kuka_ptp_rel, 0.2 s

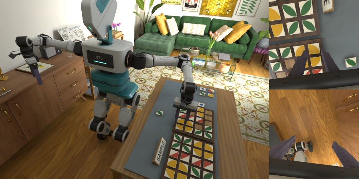R joints 126 81 -105 116 -76 106 -119, 350 -390 240, 0 0 -100, -42 -91 0, 128. L joints 96 127 -100 113 -95 87 -12, 169 589 81, 0 0 -100, 3 -100 0, 47. Torso joints 275. Base. Camera 951 598 818, -76 -32 -57, -40 91 2

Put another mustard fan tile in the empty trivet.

L: PTP_REL {A1 -0.05, A2 -0.03, A3 0.31, A4 -0.01, A5 0.13, A6 0.23, A7 -0.01}
